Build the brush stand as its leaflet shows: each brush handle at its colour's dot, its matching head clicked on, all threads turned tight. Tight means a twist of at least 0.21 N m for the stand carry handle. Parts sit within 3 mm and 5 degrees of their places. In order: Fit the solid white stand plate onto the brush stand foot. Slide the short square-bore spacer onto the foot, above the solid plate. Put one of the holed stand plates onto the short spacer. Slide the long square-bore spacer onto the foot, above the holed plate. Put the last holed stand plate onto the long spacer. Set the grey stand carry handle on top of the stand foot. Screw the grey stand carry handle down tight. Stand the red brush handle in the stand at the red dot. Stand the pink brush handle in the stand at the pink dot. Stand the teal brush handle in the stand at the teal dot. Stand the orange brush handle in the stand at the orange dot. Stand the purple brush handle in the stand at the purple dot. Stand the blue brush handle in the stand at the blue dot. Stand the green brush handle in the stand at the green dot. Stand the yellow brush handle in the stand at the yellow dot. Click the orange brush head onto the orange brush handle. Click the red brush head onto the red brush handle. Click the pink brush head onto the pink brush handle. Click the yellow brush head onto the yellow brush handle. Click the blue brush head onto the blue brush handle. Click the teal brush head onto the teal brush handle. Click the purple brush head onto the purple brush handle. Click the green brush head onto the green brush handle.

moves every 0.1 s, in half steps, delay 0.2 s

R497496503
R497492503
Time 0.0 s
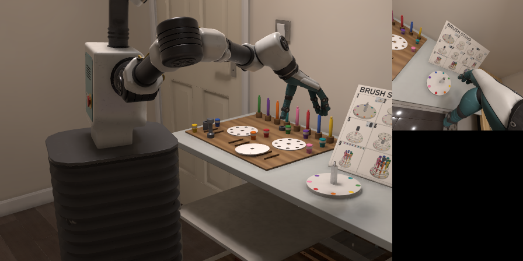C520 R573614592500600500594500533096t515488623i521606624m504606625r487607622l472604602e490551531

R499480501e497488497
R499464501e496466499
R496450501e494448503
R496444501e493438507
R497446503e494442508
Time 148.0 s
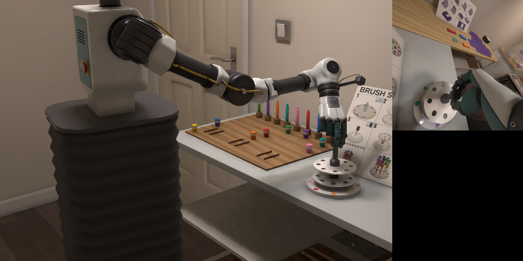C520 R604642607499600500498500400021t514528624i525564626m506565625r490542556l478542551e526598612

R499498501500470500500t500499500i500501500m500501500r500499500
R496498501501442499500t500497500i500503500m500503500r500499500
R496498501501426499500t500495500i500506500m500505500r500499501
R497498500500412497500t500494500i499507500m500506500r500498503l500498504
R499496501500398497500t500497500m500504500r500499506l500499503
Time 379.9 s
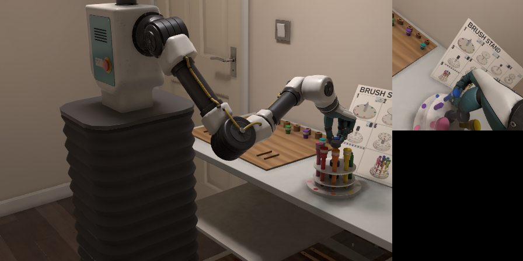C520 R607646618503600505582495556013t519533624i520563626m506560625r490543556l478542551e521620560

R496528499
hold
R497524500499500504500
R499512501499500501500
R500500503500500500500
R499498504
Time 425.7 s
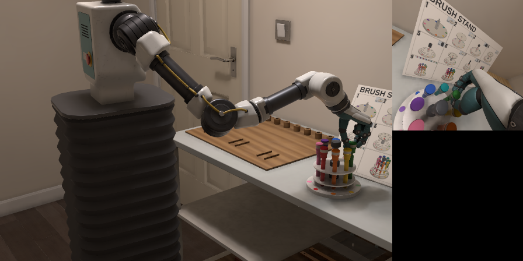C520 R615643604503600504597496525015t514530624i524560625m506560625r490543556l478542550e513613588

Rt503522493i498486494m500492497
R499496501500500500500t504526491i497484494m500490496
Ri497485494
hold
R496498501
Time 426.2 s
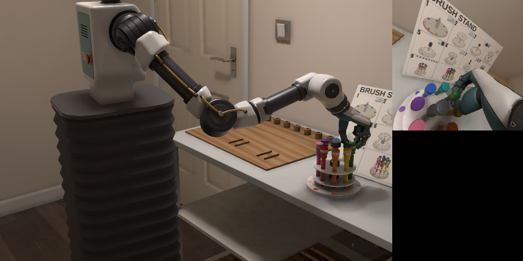C520 R616643604503600504597496525014t515530624i524559625m506560625r490543556l478542550e513613588

R496498501
hold
Rt504532486i496481491m499486493
R496498501500502500500t505534485
Rt505536484i495479491m499484493
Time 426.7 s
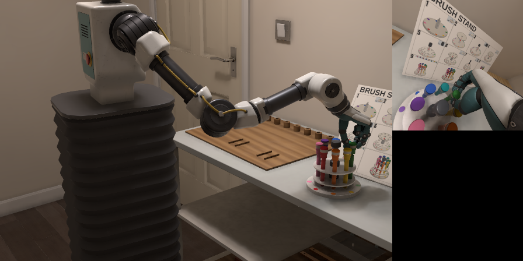C520 R616643604503600504597496525014t515530624i525559625m507560625r490543556l478542550e513614588

R499498501500500500500
R499500501
R497510503t507535484i491486493m498481491
R494518503500500503500
R493524501t510535484i491485493
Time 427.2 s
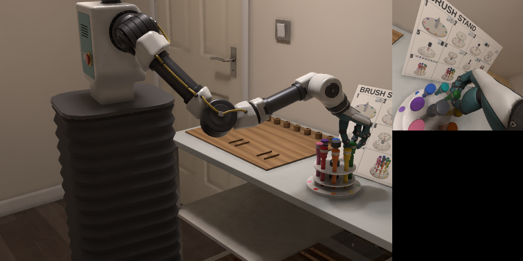C520 R615644604503600504597496525011t512531624i529553623m508561625r490543556l478542550e513614588

R494532500500500506500
R494538500
R494540500t508537483i500484493m496482491
R494534497
hold
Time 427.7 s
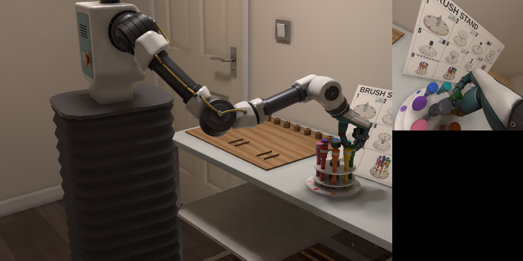C520 R615646605503600504597496525013t512530624i520555624m509560625r490543556l478542550e513614589

hold
R494528500i495488494
R496518501500500503500
R499510501
R500502500500500500500
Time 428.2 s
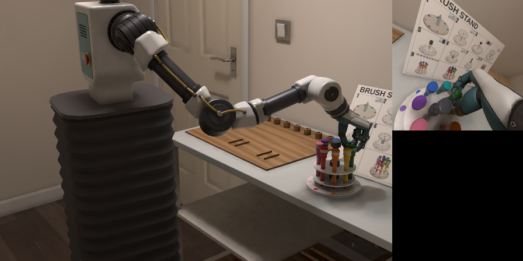C520 R615646604503600504597496525011t512532623i526554624m509563625r490543556l478542550e513614588

R500496500
hold
hold
R496496504
hold
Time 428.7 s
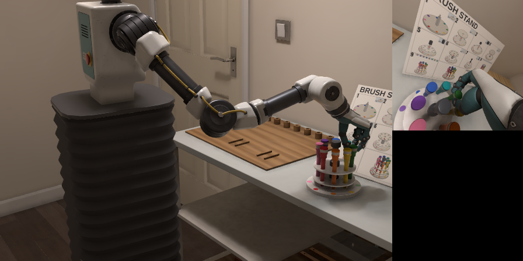C520 R615646604503600504597497525011t512532623i525554624m509563626r490543556l478542550e513614588

R496496507t508532486i496489495
R494496506t507524491i497492497m496483493
Ri497492497
R496496501
Ri497490496m500484493
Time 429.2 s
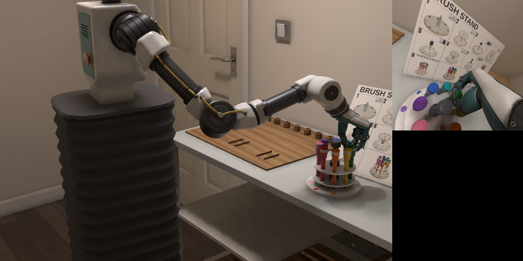C520 R615646605503600504597496525012t512532623i524555624m507563626r490543556l478542550e512615588

hold
Rt502519494i498492497m500489496
Rt500507498i500497499m499496499
Rt500499500i500501500m499501500
Rt501497500i500503500m499503500
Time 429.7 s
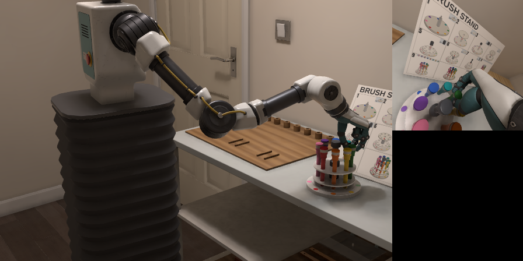C520 R615646605503600504597496525013t514531624i524556625m506562626r490543556l478542550e512615588

Rt501496500i500505500m499505500
Rt501495500i500511500m500506499r500498504l500499503
Rt501497500i500509500m501503499r500499503
Rr500498507l501498506
R496492501m501499500r500499504l500499503
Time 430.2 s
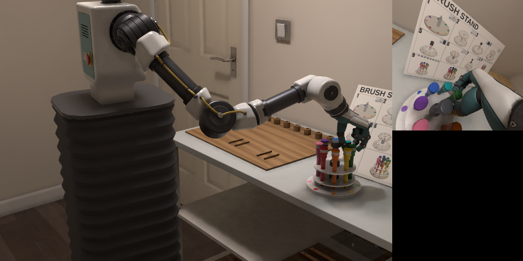C520 R615646605503600504597497525025t514526624i524564625m505568625r490541558l478541552e512615588

R496468501t501499501
R493442499r500500502l500500502
R475428480499500499500i500500501
R453432459497500500500r500500502
R439446445497500503500t500501500r500500502l500500502
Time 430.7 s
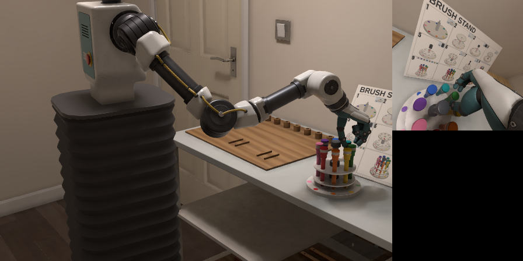C520 R614638604503600504597496525028t515525625i524568625m506568625r490540563l478540557e512612583

R436460442496500504500r500500502
R446472455
R462480470497500503500l501500501
R479488487
hold
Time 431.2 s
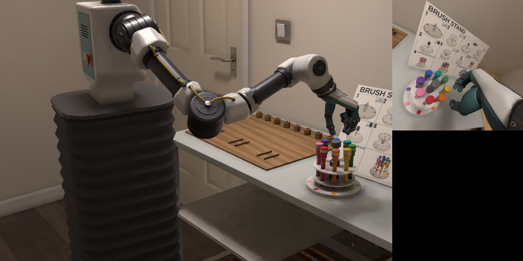C520 R599627591502600500597498525027t515526625i524568626m506568625r490540566l478540559e502598556

hold
hold
hold
hold
R499498501
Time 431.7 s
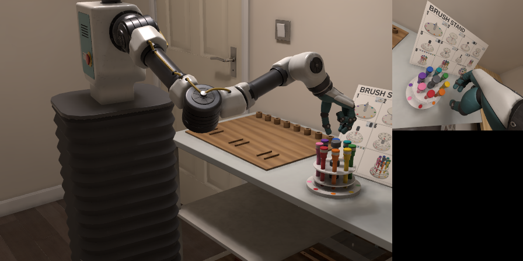C520 R598626590501600500597499524027t515526625i524568626m506568625r490540566l479539560e501596554

R499498501
hold
hold
hold
hold
hold
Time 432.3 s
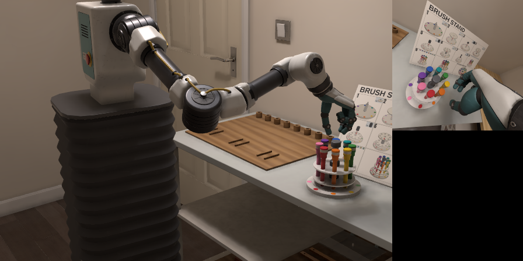C520 R598626590501600500597499524027t515526625i524568626m506568625r490540566l479539560e501596554

hold
hold
hold
hold
hold
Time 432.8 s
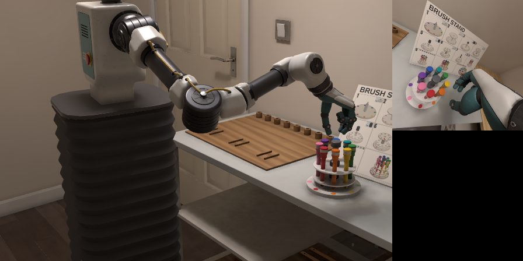C520 R598626590501600500597499524027t515526625i524568626m506568625r490540566l479539560e501596554

done
